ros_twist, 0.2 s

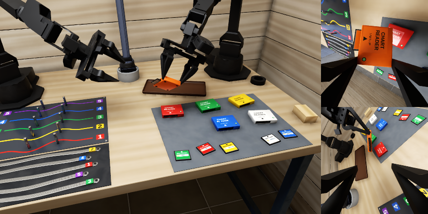R 323 -52 982, -8 76 -65, 72 -40 -56, 64. L 357 112 947, 26 -46 -85, -5 87 -48, 59. Camera 973 -65 1261, -82 18 -55, 23 97 -2

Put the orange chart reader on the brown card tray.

right_twist: {linear: {x: -0.039, y: -0.090, z: 0.035}, angular: {x: 0.00, y: 0.00, z: 0.00}}
right_gripper: {position: 0.065}
left_twist: {linear: {x: -0.135, y: 0.086, z: -0.031}, angular: {x: -0.06, y: 0.67, z: 0.68}}
left_gripper: {position: 0.049}
